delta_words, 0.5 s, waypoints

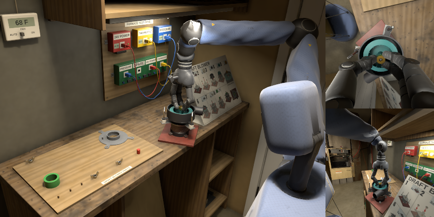R 105 506 1123, 0 100 -1, -56 1 83, 11, tips 0 -18 177, 15 16 178, -15 15 178. Base. Camera 654, 2 42 91, 100 -4 0

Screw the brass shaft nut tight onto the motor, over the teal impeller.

R left 2 away 1 ccw 31 open 6t500496500i500504500m500504500 B500500500
